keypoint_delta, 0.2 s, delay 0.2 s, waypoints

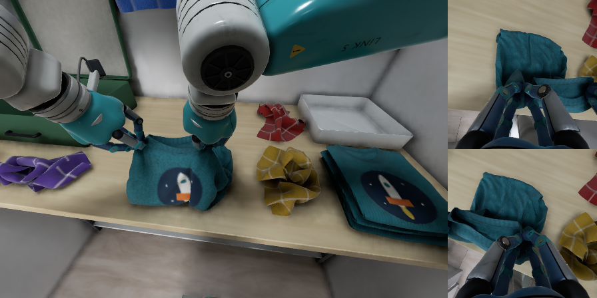R -35 207 260, -15 87 47, 84 36 -40, 1, tips 0 -5 124, 10 0 126, 0 9 126, -6 0 125. L -182 209 257, 16 87 47, 60 -46 65, 4, tips 0 9 124, 8 0 125, 0 -8 126, -10 0 124. Base. Head 5 42. Camera 1163, 0 67 74, 100 0 0

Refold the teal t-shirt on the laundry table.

R500500500504502498496499502t500531474i457500458m500456458r538500460 L500500500497503497502499503t500469476i461500461m500541458r539500463 B472500500 E500499
